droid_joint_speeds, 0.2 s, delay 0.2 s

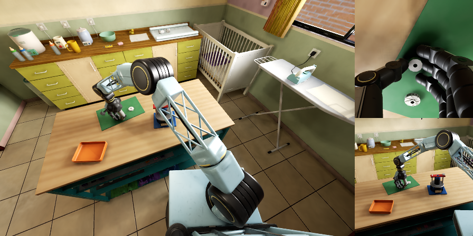R joints -36 56 20 71 -21 56 3, 621 616 30, 1 0 -100, 55 84 0, 24, tips 0 -22 176, 30 13 176, 0 25 178, -30 15 176. Torso joints 520. Camera 15 201 784, 61 -2 -79, -4 -100 0

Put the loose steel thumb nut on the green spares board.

[0.00, 0.00, 0.00, 0.00, 0.00, 0.00, 0.00, 0.77, 0.000, -0.029, 0.001, 0.000, 0.035, 0.003, 0.000, 0.033, -0.002, 0.000, 0.034, 0.003, 0.000]
